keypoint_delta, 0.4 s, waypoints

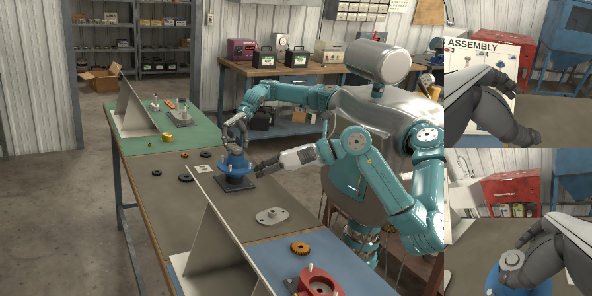R 79 510 1185, 20 67 -71, -97 2 -25, 30, tips 16 16 124, 15 77 125, 6 44 74. L 152 423 856, -47 64 61, 79 0 61, 70, tips 15 -4 125, 21 -90 126, 4 -90 125. Base. Camera 657, 2 40 92, 100 -6 0

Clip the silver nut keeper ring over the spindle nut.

R506472480471535533507534543t500515499i501485499m500500499 L500500500503500502496500497t500500500i500500500m500500500 B500500500
